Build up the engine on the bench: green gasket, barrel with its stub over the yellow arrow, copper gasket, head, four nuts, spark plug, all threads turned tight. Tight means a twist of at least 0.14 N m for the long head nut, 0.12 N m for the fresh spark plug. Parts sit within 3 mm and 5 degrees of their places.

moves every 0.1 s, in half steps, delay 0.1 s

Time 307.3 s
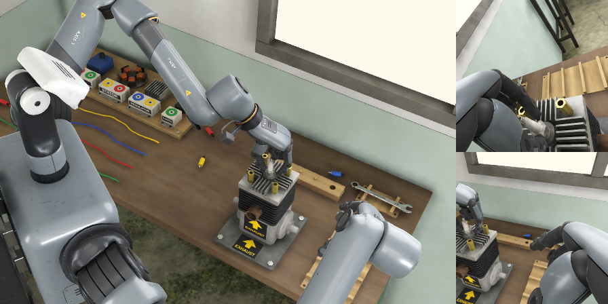C546 R556732429451582530552500586071t516487622i529605624m506544575r487540566e507732339 L528747484500600500400500508012t516473623i525432625m506456575r487459567e434668536

Lt501500500
Lt501500500
Lt501501501
Li500504500
L498500500i500506500
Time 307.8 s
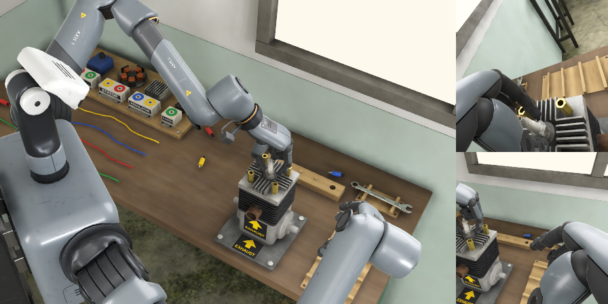C546 R556732429451582530552500586071t516487622i529605624m506544575r487540566e507732339 L528747484500600500400500508013t517474623i525433625m506456575r487459567e434668536

L496502498t499501500i499506500
Li499506500
L498500500i499506500
Lt500494499i499506498m500500499
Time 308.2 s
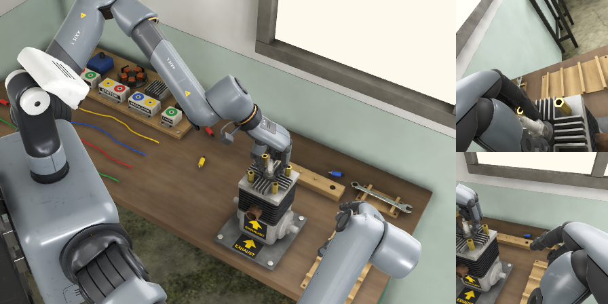C546 R556732429451582530552500586071t516487622i529605624m506544575r487540566e507732339 L528747484500600500400500508011t517475624i525439626m506456575r487459567e434668536

Lt501486497i499512495m500500497r500500497
L498500502500502502500t502479494i498519491
L498500502500518500500t504471488i498529484m500500497r500500497
L500498500500536500500t504470488i497531483m500500497r500500497
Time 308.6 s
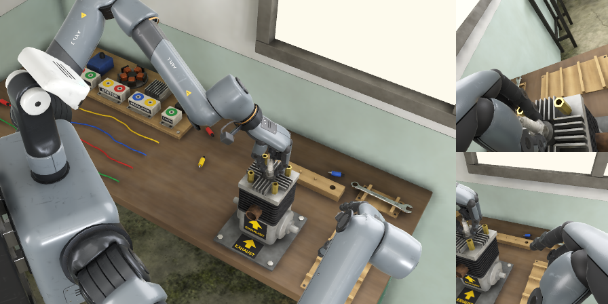C546 R556732428451582530552500586071t516487622i529605624m506544575r487540566e507732339 L528747484500600500401500510006t516470623i525440625m506456572r487459564e434668536

L500498502500544500500t504470488i497532483m500500497r500500497
L500498502500544498500m500500497r500500497
L500498502500528498500m500500497r500500497e498504502
Lm500500497
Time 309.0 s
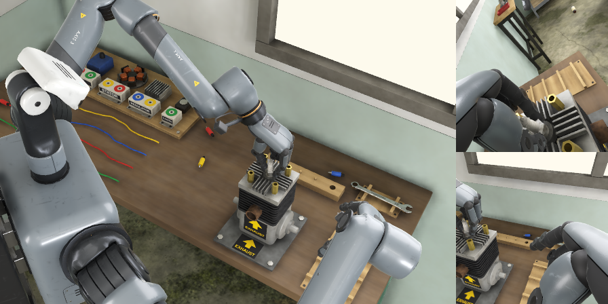C546 R556732428451582530552500586071t516487622i529605624m506544575r487540566e507732339 L528748484500600500408500539005t517470623i525440625m506456569r487459560e433670538

Lm500500497r500499498
hold
Lt502475491i498526487m500500498
Lt501490497i499511496m500500501
Lt500501500i500499500r500501501
Lt500501500i500499500
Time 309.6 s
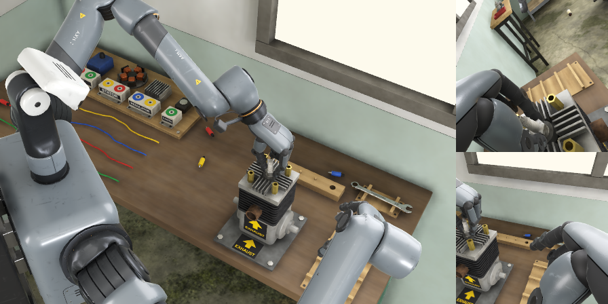C546 R556732428451582530552500586071t516487622i529605624m506544575r487540566e507732339 L528747484501600500409500540006t517470623i525440625m506456565r487458558e433670538

Lt499502500i500499500
Lt499502500i500499500
Lt500505500i501495500m500500501r500500501
Lt500508500i501489499m500501504r500500504
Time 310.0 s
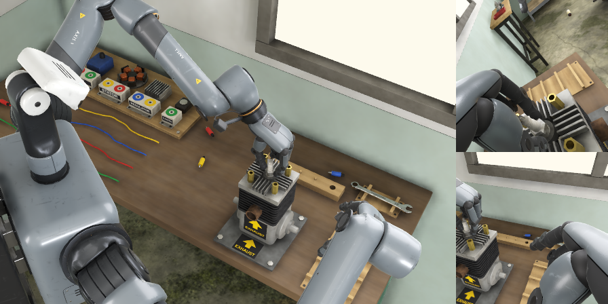C546 R556732429451582530552500586071t516487622i529605624m506544575r487540566e507732340 L528747484501600500409500541010t517473623i525437625m506456566r487459559e433670538

Lt500506500i501492499m500500506r500501506
Lm500500506r500500505
Lm500500504r500500504
hold
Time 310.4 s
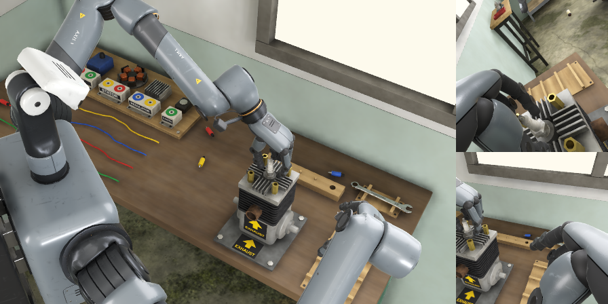C546 R556732429451582530552500586071t516487622i529605624m506544575r487540566e507732340 L528747484501600500409500541021t517479623i526428624m506456573r487460565e433670538

L500498498m500500501
L498488500m500500501
L498474500
L500458500
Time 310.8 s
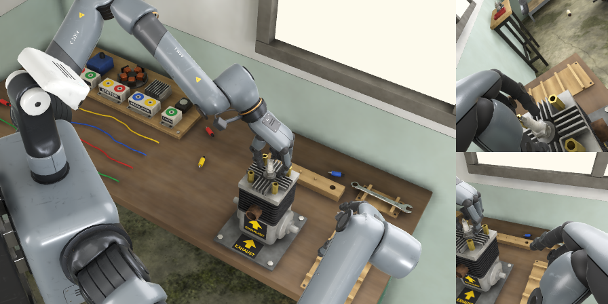C546 R556732429451582530552500586071t516487622i529605624m506544575r487540566e507732339 L528746484501600500409500541021t517480623i526428624m506456575r487460566e432670538

L500446500500500502500
L496440502
L490438505e476486500
L475440516e462486505
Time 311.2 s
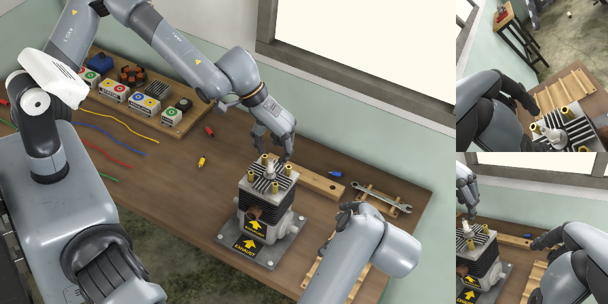C546 R556732429451582530552500586071t516487622i529605624m506544575r487540566e507732339 L527734485500600500409500541021t517480623i526428624m506456575r487460566e429668538

L460442525e447492514
L460452525e451498516
L469468520e463500511
L483484511
